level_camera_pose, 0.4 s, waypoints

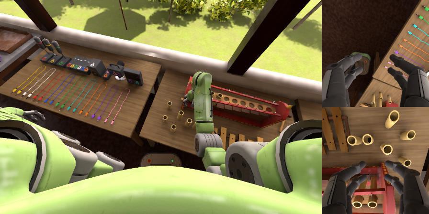R 209 707 379, 1 100 -1, -95 2 32, 44, tips 19 -30 147, 18 30 147, -18 30 146, -18 -30 146. L -598 538 164, 0 100 0, -15 0 99, 64, tips 18 40 147, 18 -39 146, -18 -39 146, -18 40 146. Base. Head 0 63. Camera 925, 0 89 45, 100 0 0
R552677345501600499405502532044t500500500i500500500m500500500r500500500 L350635291500600500485500599064t500500500i500500500m500500500r500500500 B500500500 E500500

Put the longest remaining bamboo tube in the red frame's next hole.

R539693339500600500405500531043
